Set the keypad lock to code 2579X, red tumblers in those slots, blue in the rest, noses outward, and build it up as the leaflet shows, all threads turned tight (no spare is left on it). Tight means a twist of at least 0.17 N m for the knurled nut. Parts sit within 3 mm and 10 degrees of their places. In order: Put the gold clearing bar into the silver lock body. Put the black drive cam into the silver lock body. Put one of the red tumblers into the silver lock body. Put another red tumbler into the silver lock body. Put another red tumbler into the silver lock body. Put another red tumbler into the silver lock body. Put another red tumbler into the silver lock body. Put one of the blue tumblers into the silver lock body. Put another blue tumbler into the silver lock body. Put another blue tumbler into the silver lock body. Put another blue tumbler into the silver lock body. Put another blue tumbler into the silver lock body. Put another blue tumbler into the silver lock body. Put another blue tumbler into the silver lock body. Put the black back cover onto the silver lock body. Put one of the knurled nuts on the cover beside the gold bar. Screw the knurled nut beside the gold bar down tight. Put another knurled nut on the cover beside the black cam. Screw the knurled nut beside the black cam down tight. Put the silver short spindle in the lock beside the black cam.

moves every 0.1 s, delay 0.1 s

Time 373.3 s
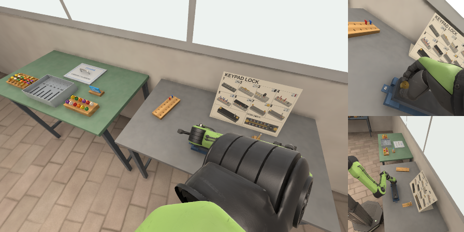C552 R535682351499600500555500584018t515530624i524562625m506563624r490543555e584615290 E454552

R502500499500538499500t501509498i499496499m500497499
R501500499501537499500t501507498i499497499
R501500499502534499500t500502499i500499500m500499500
R501499499503526499500t500499500i500501500m500501500
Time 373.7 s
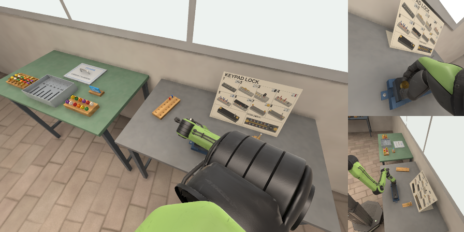C552 R535682351500600501590500543018t516530624i524562625m506563624r490543556e571625291 E454552

R502498499500501500500t500497500i500502500m500502500
R502497500497475500500t500496500i500503500m500503500
R502497501497458500500t500496500i500504500m500504500
R501499500499451500500t500497500
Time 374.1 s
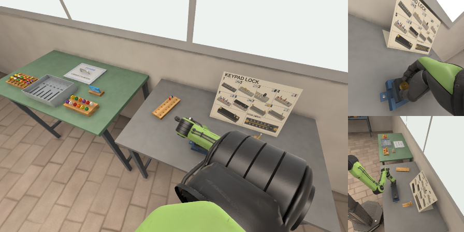C552 R536681351500600501586499551025t515526624i524565625m506566624r490543556e570625292 E454552

R499500500500448500500m500501500
R498500500501449500500i500503500m500501500r500498504
R498500499502452500500m500501501r500499505
R499500499501454501500m500502501r500499505
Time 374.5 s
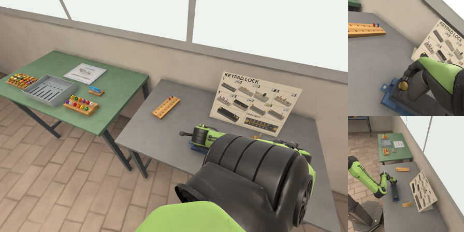C552 R535681351501600501530499595030t515524624i524569625m506569624r490541559e587611291 E454552

R499500500500456501500r500499505
R499501500499457501500t500503500i500495500m500496500r500499505
R498501501499457500500t500504501m500495500
R499500500499456499500i500494500m500495500
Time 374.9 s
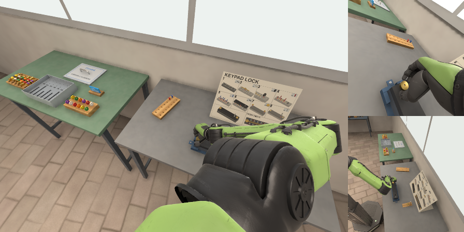C552 R535681351500600501474499597030t515524624i524568626m506569625r490540565e597591300 E454552

R499501499503456498500t500504500m500496500
R499501498507457498500m500499499
R499501497510463497500t500508498i499496499m500497499r500500499
R500501497510473497500t500513497i499494498m500495498r500500497
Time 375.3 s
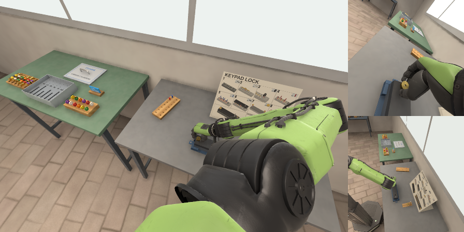C552 R535682351501600508418497557020t516529624i524563626m506564625r490540566e597580309 E454552

R500501499503493499500t500514496i498493498m500493498
R500501502495513502500i499493498m500492497r500500497
R500501503491527504500t500511497r500500497
R500501503490534504500t500509498i499496499m499493498r500500497
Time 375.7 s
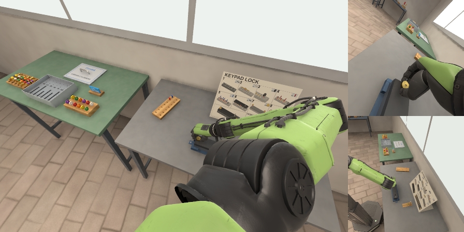C552 R535682351501600509416496554016t515531624i524561625m507563625r490541562e597580309 E454552

R501501502493537503500t501510497m499495498r500500497
R501501502497538502500t501509497i499497499r500501497
R501500501500538501500t500508498i500498499m500496499
R501500500501537501500r500501498
